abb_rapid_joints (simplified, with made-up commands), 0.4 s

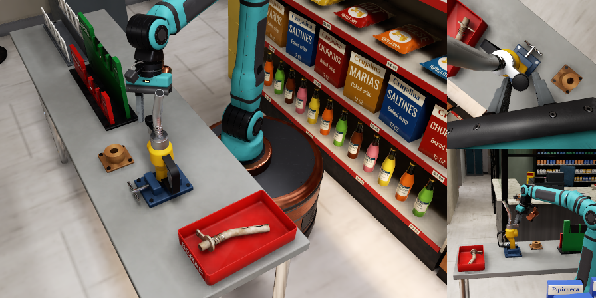R joints -46 -12 105 8 69 154, 420 411 1035, 12 32 -94, 94 -34 0, 37. Camera 414 1374 1789, -14 -72 -68, -98 20 -1
MoveAbsJ [-45.7,-11.6,104.7,8.4,68.8,153.7], v10, fine, tool0;
g_MoveTo 37.1;

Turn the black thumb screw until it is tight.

MoveAbsJ [-41.2,-7.2,100.7,19.1,81.6,102.9], v150, fine, tool0;
